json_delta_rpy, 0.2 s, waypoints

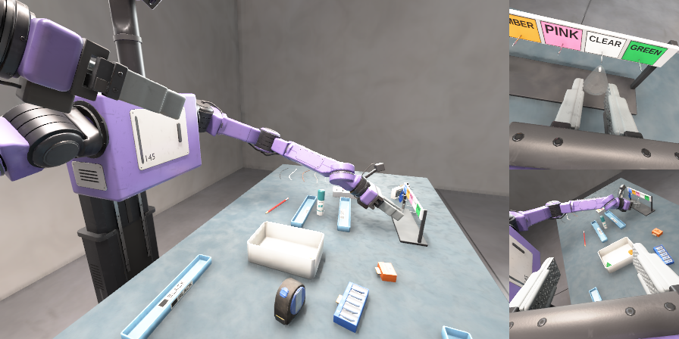R 368 -273 1228, 20 91 -36, 94 -28 -20, 94. L 758 308 860, 84 3 -54, 4 -100 1, 29. Base. Camera 616 -519 1223, -37 88 -28, 92 38 -2

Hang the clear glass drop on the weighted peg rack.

{"right": {"position": {"x": 0.3, "y": 0.2, "z": 0.7}}, "left": {"position": {"x": 2.6, "y": -1.1, "z": 0.0}, "grip": 0.23}, "base": {"forward": 0.8, "left": 0.0, "turn_left": 0.0}}
